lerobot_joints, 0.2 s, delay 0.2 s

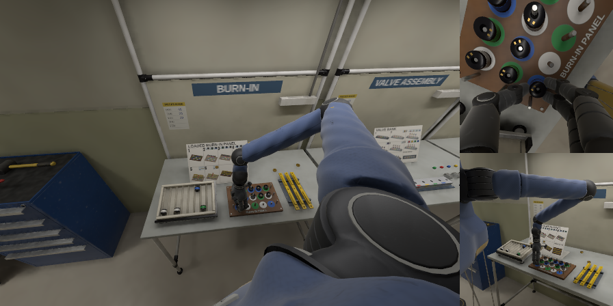R joints 84 65 -120 121 -60 -19 -33, 510 -404 45, -1 1 -100, -99 10 1, 24, tips 0 -24 176, 15 23 178, -15 22 178. Torso joints 918. Base. Camera 125 -60 884, 62 -45 -64, -59 -81 0
{"j1.pos": 83.8, "j2.pos": 64.8, "j3.pos": -120.0, "j4.pos": 120.8, "j5.pos": -60.0, "j6.pos": -19.2, "j7.pos": -32.6, "grip.pos": 16, "thumb_x.pos": 0.0, "thumb_y.pos": -23.7, "thumb_z.pos": 176.0, "index_x.pos": 15.2, "index_y.pos": 23.0, "index_z.pos": 177.8, "middle_x.pos": -15.2, "middle_y.pos": 21.9, "middle_z.pos": 178.2, "t1.pos": 918.3, "forward.pos": 0.0, "left.pos": 0.0, "turn_left.pos": 0.0}

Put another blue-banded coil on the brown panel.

{"j1.pos": 83.1, "j2.pos": 64.7, "j3.pos": -120.0, "j4.pos": 120.4, "j5.pos": -59.2, "j6.pos": -19.7, "j7.pos": -33.2, "grip.pos": 6, "thumb_x.pos": 0.0, "thumb_y.pos": -15.0, "thumb_z.pos": 173.2, "index_x.pos": 15.2, "index_y.pos": 16.5, "index_z.pos": 175.7, "middle_x.pos": -15.2, "middle_y.pos": 15.3, "middle_z.pos": 176.1, "t1.pos": 918.3, "forward.pos": 0.0, "left.pos": 0.0, "turn_left.pos": 0.0}
